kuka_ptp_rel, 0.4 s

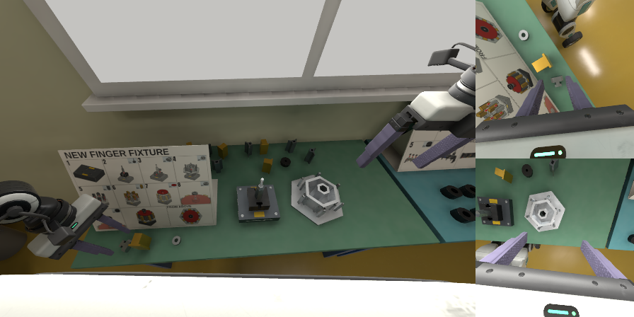R joints 96 76 -79 115 -81 104 -140, 379 -364 298, 1 0 -100, 1 -100 0, 128. L joints 93 100 -123 130 -100 65 99, 239 365 77, -5 -17 -98, -93 37 -1, 52. Torso joints 399. Base. Head 1 52. Camera 145 1 601, 62 1 -79, 2 -100 0

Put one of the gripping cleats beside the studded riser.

R: PTP_REL {A1 0.07, A2 0.00, A3 0.04, A4 0.04, A5 0.06, A6 0.08, A7 0.05}
L: PTP_REL {A1 -0.75, A2 0.22, A3 -0.78, A4 -0.90, A5 -0.32, A6 -1.13, A7 0.86}
